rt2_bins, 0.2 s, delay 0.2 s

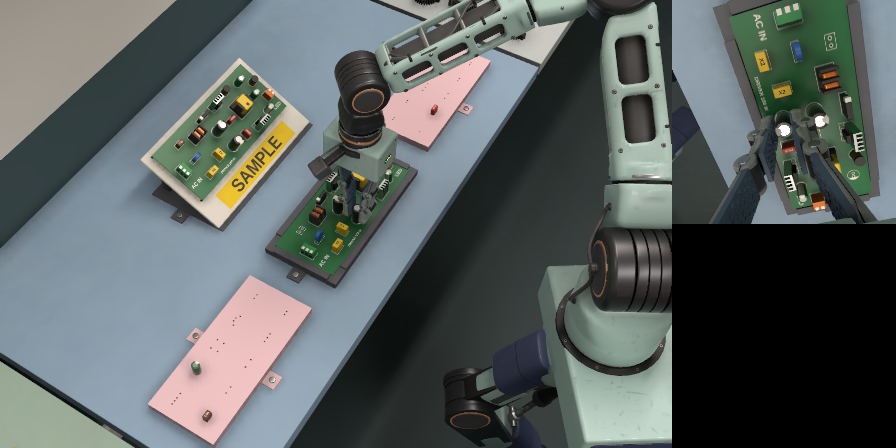R 368 -266 49, 0 0 -100, 83 -55 1, 17. Base. Camera 432 569 1158, -2 -59 -81, -100 4 0

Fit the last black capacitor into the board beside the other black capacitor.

0 128 128 128 128 128 128 196 128 128 128
